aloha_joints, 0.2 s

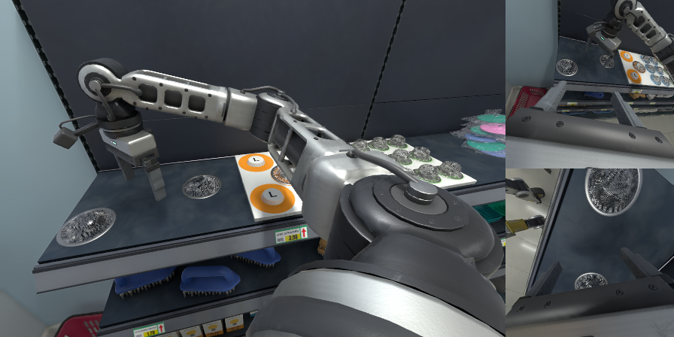R joints 89 48 -74 91 -91 105 136, 480 -257 1099, 0 0 -100, 100 -6 0, 110. L joints 97 45 -67 129 -93 58 38, 374 -5 1247, 38 -73 -57, -84 -53 12, 83. Torso joints 479. Base. Head -58 33. Camera 87 -76 1372, 45 -71 -54, -85 -53 0
[1.697, 0.777, -1.166, 2.248, -1.618, 1.020, 0.663, 0.76, 1.548, 0.838, -1.292, 1.587, -1.580, 1.837, 2.380, 1.00, 0.479, 0.000, 0.000, 0.000, -1.011, 0.576]

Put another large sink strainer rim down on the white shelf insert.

[1.696, 0.778, -1.165, 2.248, -1.617, 1.019, 0.661, 0.76, 1.570, 0.622, -1.311, 1.381, -1.620, 1.820, 2.379, 1.00, 0.479, 0.000, 0.000, 0.000, -1.011, 0.576]
